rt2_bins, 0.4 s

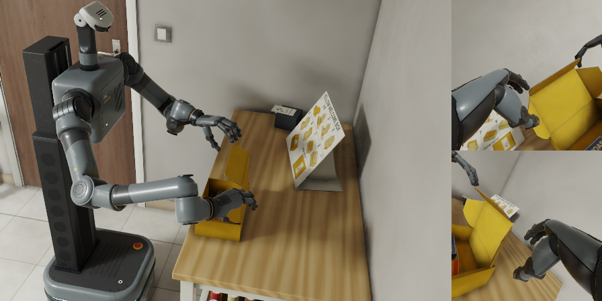R 669 -368 976, 30 48 -83, 65 53 54, 69, tips 16 4 124, 27 89 124, 6 90 125, -16 89 121. L 572 -54 1019, 63 -33 -70, -69 18 -71, 65, tips 17 -8 124, 27 -88 125, 6 -92 125, -17 -98 121. Base. Camera 776 -1459 1870, -12 84 -53, 98 17 6

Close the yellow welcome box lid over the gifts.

0 129 146 126 128 128 128 72 128 128 128 128 128 128 128 128 128 128 128 128 167 168 121 136 162 69 70 128 128 128 128 128 128 128 131 128 129 132 127 128 128 128
